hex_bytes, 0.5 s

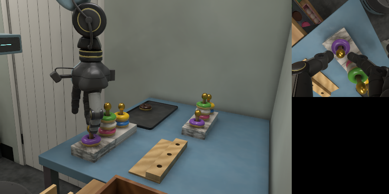R -142 267 626, -1 100 1, -41 -2 91, 31, tips 0 -27 175, 30 107 169, 0 27 177, -30 109 169. Camera 367, 1 28 96, 100 -5 0

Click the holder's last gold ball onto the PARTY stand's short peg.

8708A8398800800800AC38007A780E8008887988008698038008647A7
